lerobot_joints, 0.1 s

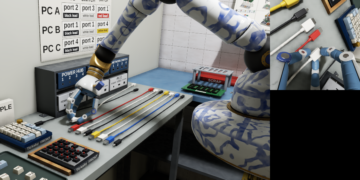R joints -25 53 -19 91 -109 -55 113, 565 253 21, 1 60 -80, 87 39 30, 24, tips 0 -19 146, 19 11 145, -16 10 147. Torso joints 511. Base. Camera -35 862 383, 50 -82 -29, -84 -54 6
{"j1.pos": -24.5, "j2.pos": 53.0, "j3.pos": -18.8, "j4.pos": 90.6, "j5.pos": -109.4, "j6.pos": -54.8, "j7.pos": 112.6, "grip.pos": 17, "thumb_x.pos": 0.0, "thumb_y.pos": -19.1, "thumb_z.pos": 146.4, "index_x.pos": 18.7, "index_y.pos": 10.8, "index_z.pos": 145.3, "middle_x.pos": -15.7, "middle_y.pos": 10.1, "middle_z.pos": 146.7, "t1.pos": 510.7, "forward.pos": 0.0, "left.pos": 0.0, "turn_left.pos": 0.0}

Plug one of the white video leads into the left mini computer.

{"j1.pos": -16.8, "j2.pos": 54.9, "j3.pos": -13.2, "j4.pos": 92.6, "j5.pos": -101.0, "j6.pos": -59.0, "j7.pos": 101.7, "grip.pos": 14, "thumb_x.pos": 0.0, "thumb_y.pos": -17.2, "thumb_z.pos": 145.8, "index_x.pos": 18.1, "index_y.pos": 10.9, "index_z.pos": 145.4, "middle_x.pos": -12.9, "middle_y.pos": 7.6, "middle_z.pos": 145.3, "t1.pos": 510.7, "forward.pos": 0.0, "left.pos": 0.1, "turn_left.pos": 0.0}
